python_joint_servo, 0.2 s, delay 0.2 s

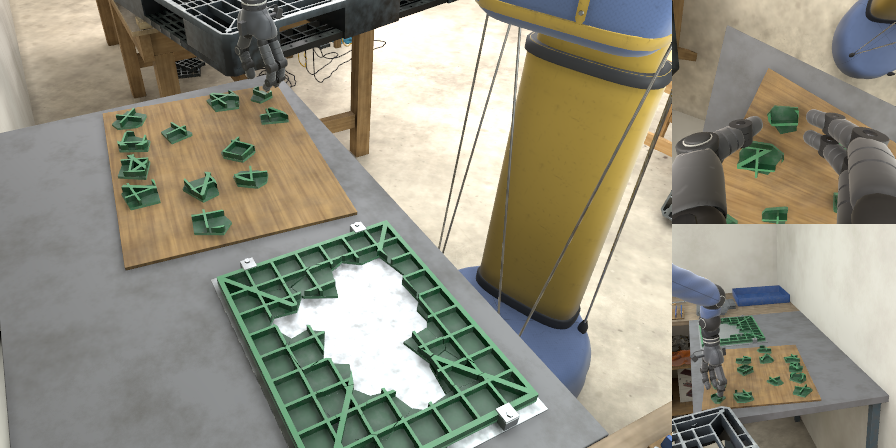R joints 79 101 -111 123 -61 -15 18, 340 -648 65, 0 0 -100, 1 100 0, 56, tips 0 -40 177, 15 38 178, -15 38 178. Torso joints 873. Base. Camera 1216 430 754, -55 -52 -65, -68 73 0
arm.servo_j([1.376, 1.766, -1.933, 2.146, -1.072, -0.259, 0.319])
arm.gripper.move(0.056)
arm.move_thumb(0.000, -0.040, 0.177)
arm.move_index(0.015, 0.038, 0.178)
arm.move_middle(-0.015, 0.038, 0.178)
torso.move(0.873)
base.move(0.000, 0.000, 0.000)

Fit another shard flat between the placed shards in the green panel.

arm.servo_j([1.372, 1.763, -1.936, 2.144, -1.064, -0.264, 0.325])
